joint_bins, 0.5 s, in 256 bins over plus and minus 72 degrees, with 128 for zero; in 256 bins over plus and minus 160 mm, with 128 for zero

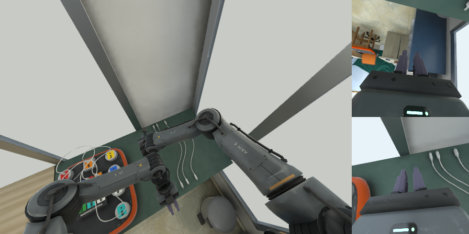R joints 77 6 -120 73 -32 -49 -32, 637 -9 934, 76 0 -65, 0 -100 0, 19. L joints 73 6 -113 94 -68 28 -2, 192 -9 942, -72 -1 -69, 1 -100 0, 20. Torso joints 547. Base. Camera 224 -33 1670, 51 -27 -82, -46 -89 0

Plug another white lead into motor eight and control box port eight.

120 122 122 114 138 132 124 52 122 124 122 117 131 126 121 53 128 128 128 128
